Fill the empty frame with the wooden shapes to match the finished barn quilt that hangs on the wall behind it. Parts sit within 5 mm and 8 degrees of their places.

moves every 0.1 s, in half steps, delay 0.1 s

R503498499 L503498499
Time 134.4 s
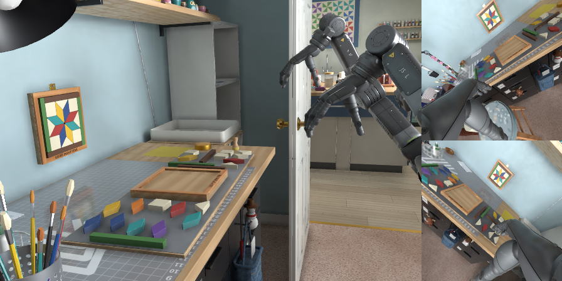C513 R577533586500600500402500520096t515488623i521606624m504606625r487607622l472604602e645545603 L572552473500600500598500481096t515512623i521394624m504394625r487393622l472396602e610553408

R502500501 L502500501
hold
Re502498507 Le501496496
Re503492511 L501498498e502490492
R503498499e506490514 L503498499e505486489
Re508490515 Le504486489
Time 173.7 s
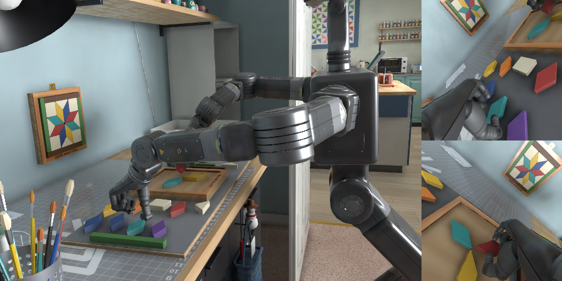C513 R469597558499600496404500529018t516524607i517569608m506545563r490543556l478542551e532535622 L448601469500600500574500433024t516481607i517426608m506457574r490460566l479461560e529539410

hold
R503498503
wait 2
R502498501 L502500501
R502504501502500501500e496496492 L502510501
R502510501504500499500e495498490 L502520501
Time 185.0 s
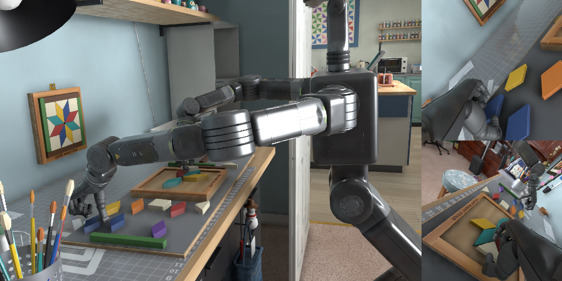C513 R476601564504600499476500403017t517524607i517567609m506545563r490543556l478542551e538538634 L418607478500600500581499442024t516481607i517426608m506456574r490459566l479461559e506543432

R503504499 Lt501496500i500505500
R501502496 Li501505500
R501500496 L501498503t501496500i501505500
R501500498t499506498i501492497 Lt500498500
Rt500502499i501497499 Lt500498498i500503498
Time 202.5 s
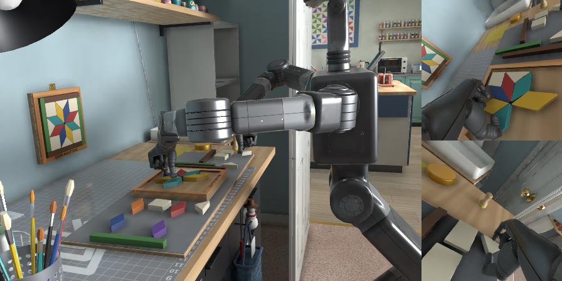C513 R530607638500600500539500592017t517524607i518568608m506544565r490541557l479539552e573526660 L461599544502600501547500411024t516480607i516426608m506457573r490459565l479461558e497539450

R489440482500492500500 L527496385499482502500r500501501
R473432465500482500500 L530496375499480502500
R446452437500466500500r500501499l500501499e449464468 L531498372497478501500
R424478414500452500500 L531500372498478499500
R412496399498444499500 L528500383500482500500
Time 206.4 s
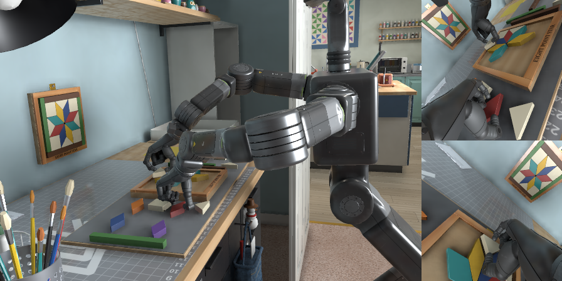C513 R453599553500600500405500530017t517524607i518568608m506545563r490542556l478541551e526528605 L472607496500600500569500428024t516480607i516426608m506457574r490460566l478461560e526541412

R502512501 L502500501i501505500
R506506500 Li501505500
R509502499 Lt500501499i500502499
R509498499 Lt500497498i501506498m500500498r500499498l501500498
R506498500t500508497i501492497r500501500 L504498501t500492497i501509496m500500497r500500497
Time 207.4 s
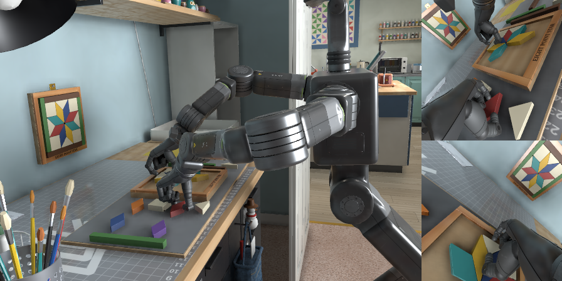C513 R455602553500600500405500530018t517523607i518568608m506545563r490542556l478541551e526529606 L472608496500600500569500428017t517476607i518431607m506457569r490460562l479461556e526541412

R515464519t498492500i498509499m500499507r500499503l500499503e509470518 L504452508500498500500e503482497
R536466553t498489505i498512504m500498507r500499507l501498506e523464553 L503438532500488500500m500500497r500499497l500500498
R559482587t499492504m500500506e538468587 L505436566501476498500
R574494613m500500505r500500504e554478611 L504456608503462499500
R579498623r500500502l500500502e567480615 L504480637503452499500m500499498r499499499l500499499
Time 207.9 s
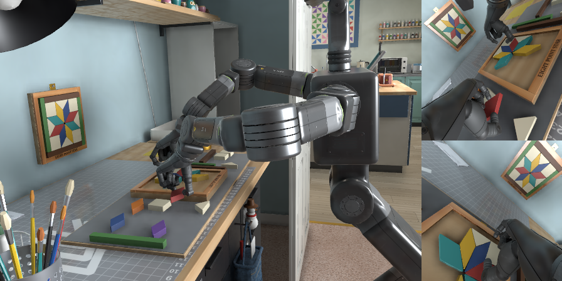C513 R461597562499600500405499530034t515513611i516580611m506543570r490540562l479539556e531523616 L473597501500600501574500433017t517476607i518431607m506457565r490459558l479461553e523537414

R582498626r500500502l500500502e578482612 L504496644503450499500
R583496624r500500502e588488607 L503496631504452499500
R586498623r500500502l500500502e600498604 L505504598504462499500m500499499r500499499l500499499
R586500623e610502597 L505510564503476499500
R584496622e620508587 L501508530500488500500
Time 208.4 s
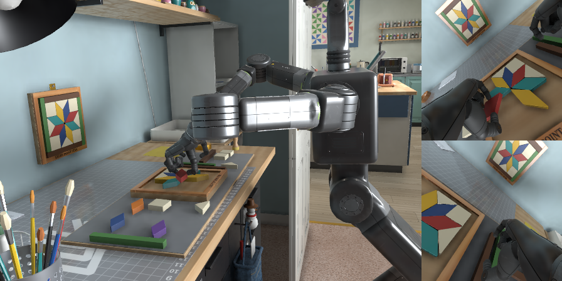C513 R481597593499600499405500530035t515512611i516581612m506543574r490540566l479539559e551520644 L473595533501600503594500466018t517476607i518431607m506455563r490458557l478459552e499535444

R582498622e629512578 L501506509
R582500622e638536570
R580498619e649548561
R577498616
R569502603e628554527
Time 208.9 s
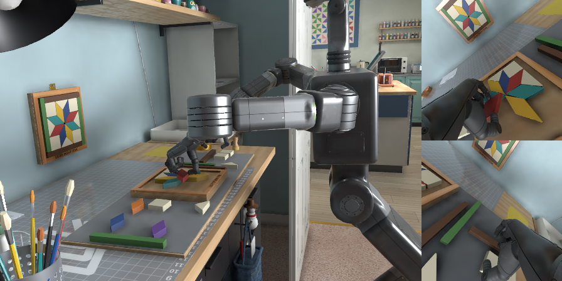C513 R501596624500600500405500530035t515512611i516581612m506543574r490540566l478539560e585526664 L473597537501600504596500471018t517476607i518431607m506455563r490458556l478459551e497536449

R552510577
R532520545
R514516517
R503508503
hold
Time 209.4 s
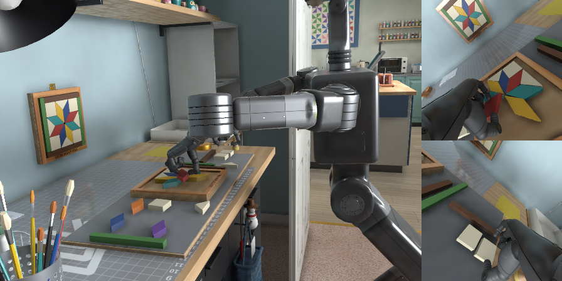C513 R512600641500600499405500530035t515512611i516581612m506543574r490540566l478539560e606535668 L473597537501600503596500471018t517476607i518431607m506455563r490458556l478459551e497536449

hold
hold
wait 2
R499498496 L501498496
R500498494
L499498496
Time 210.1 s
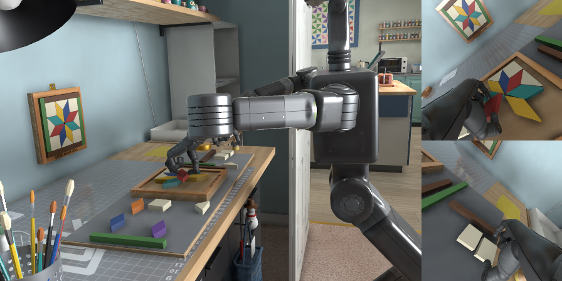C513 R512600641500600500405500530035t515512611i516581612m506543574r490540566l478539560e605535668 L473597537501600503596500471018t517476607i518431607m506455563r490458556l478459551e497536449

hold
hold
hold
R499508497500502500500 L503506497497500501500
R499520496 L505512497495500503500
R499532496 L504518499
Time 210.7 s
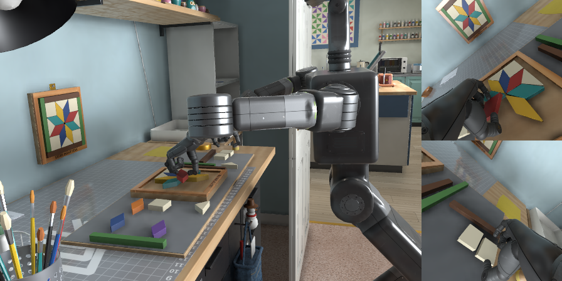C513 R512601641500600500405500531035t515512611i516581612m506543574r490540566l478539560e605535668 L473598537501600502596500471018t517476607i518431607m506455563r490458556l478459551e497536449

R501532498 L503518499
R501526498 L501516498
R501514498502500501500t500503497i500497496 L501510498
R501506498t501505495i501495495 L500504500
Rt501505496 L499502502
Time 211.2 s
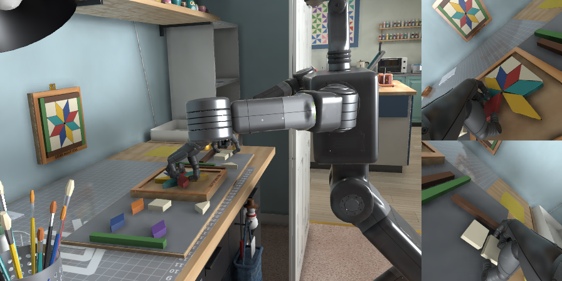C513 R512608640500600500405500531033t515514609i516579610m506543574r490540566l478539560e603536668 L473602537500600501596500471018t517476607i518431607m506455563r490458556l478459551e497539450

Rt501505498i501496499 L497500503
Rt500501500i500498500l501500499 Lt501491497i500508498r500499500
Rt499505500i500494499m500500498r500500497l501501498 L500498500t500497499i500503499
Rt500509499i501490497m500500497l501500497 Lt500501500i500499500r500501500
Rm500500497r500500497 Lt500502500r500501500
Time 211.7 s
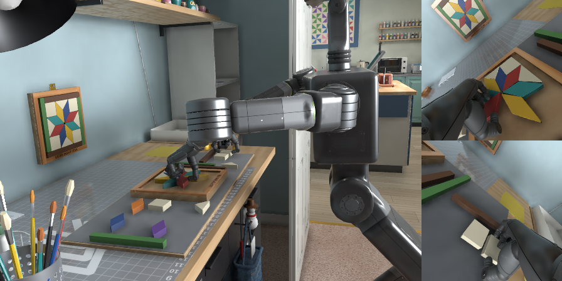C513 R512608640500600500405500531028t516517607i516577608m506543573r490540565l479539558e602536668 L473602538500600501596500471018t517476607i517431608m506455563r490457556l478459551e496539451

Rt501512497i502488497m500500497r500500497l500500497 Lt499503500i500498500
Ri502489497m500500497r500500497 Lt500502500i500497500m500501502r500500501l500501501
Rm500500497r500500497l501501498 L501498498m500501505r500502503l501502502
Rm500500497r500500497l501501498
Lr500500502
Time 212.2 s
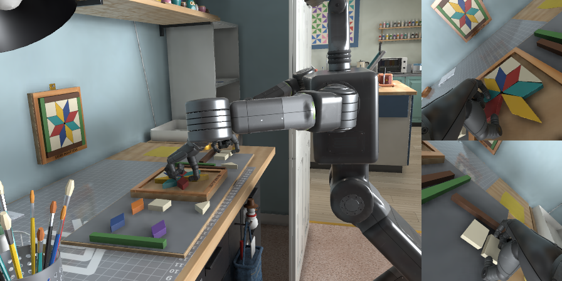C513 R512608640500600500405500531027t516518607i517577608m506543568r490540560l479540555e602536668 L473602538500600501596500471022t517479607i517428608m506456566r490460558l478460553e496539451

R501496498m500500497r500501497l500500498 Ll500500501
L499496496t499502500i499498500r500499501
R501494498m500501497l500501498 L495484490500502500500
R503490497 L488472477500504500500m500500502r500500502l500500501
R503476497r499501499l500501499 L470474449500506500500m500501504l500500502
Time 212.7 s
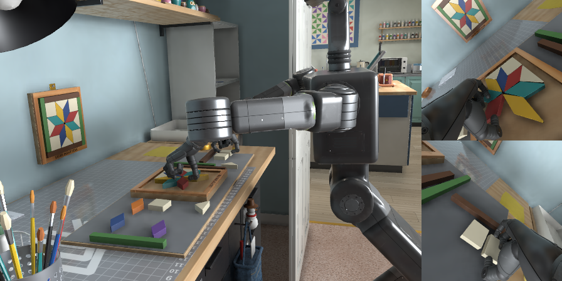C513 R511608641500600500405500531027t516518607i517577608m506544564r491541557l479541552e602536668 L472600537500600501595500470025t516481607i517426608m506456567r490459560l478461554e497538451

R502460494 L450486418500510500500m500501505r500500502
R494442477 L434496396500512500500m500500504r500500502
R489434453m500501499r500502499 L427498385500514500500r500500502l501500502e553496412
R480452416e436466491 L425500383500514500500m500500502r500500502e554496420
R474480389e398460483 L425498383500514500500m500500501r500500502e550498434
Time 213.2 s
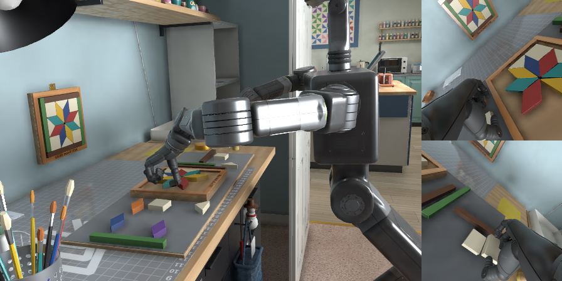C513 R510597635500600500405500531028t516518607i517577608m506545563r490543556l479541551e602534667 L458598515500600500592500461025t516481607i517426608m506456573r490459563l479461557e506537433

R466496372503498499500 L423498382500514500500r500500502l500500502e543500448
R467500370 L425498385499514502500
R469498371 L431500393499514502500r500501501l500500502
R469498369500498500500e369480436 L440502404499512502500
R469498369e370482420 L456510432499510502500
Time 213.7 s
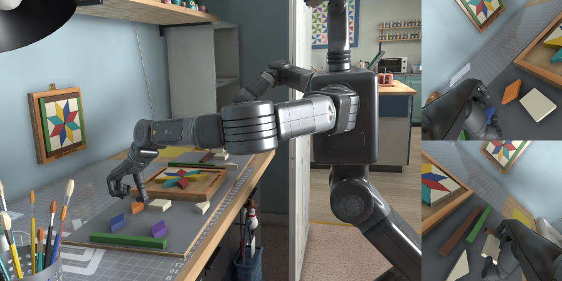C513 R502595603500600501405500530028t516518607i517577608m506545562r490543556l479541551e573526660 L439598487500600501587500451025t516481607i517426608m506456574r490460566l479461559e516538421

R471498372e380488413 L477516459
R470498373500500500500e390492403 L493516483
R471498376502498501500 L499506496
R473498385
R476500396500498500500 L503496503
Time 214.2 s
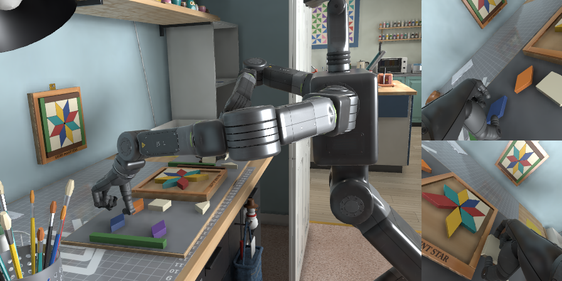C513 R494596571501600503404500529028t516518607i517577608m506545562r490543556l479541551e544523637 L434602479500600500585500448025t516481607i517426608m506456574r490460566l479461560e517540420

R483506426
R491510453e472506454
R496508480
R499504496
hold
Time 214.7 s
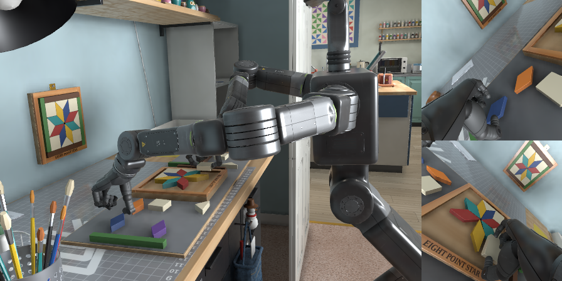C513 R490598556501600503404500529028t516518607i517577608m506545562r490543556l479541551e533525622 L434602479500600500585500448025t516481607i517426608m506456574r490460566l479461560e517539420

hold
hold
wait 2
R503498503
R505500504 L503496503
hold
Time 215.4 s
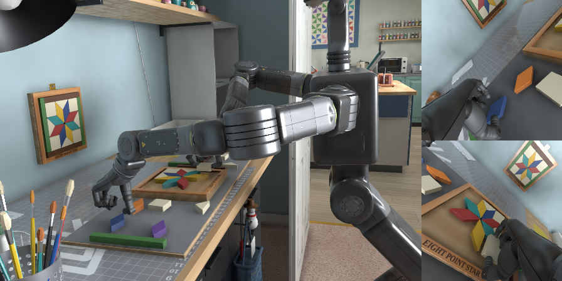C513 R490598557501600503404500529028t516518607i517577608m506545562r490543556l479541551e533525622 L434602479500600500585500448025t516481607i517426608m506456574r490460566l479461560e517539420

R503498503 L503496503
hold
hold
R502504501507500498500 L503508503
R501510498511500497500 L503520503
R501516498 L502526501
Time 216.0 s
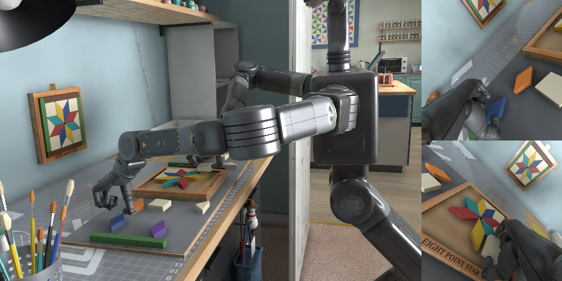C513 R491599557502600506404500529028t516518607i517577608m506545562r490543556l479541551e533525622 L435603479500600500585500448025t516481607i517426608m506456574r490460566l479461560e516539420

R500518500 L503524499
L502516501
R504502501500500500500 L503510503t500498499i500503500
R500498500 Lt501495499i501505500
R495500496
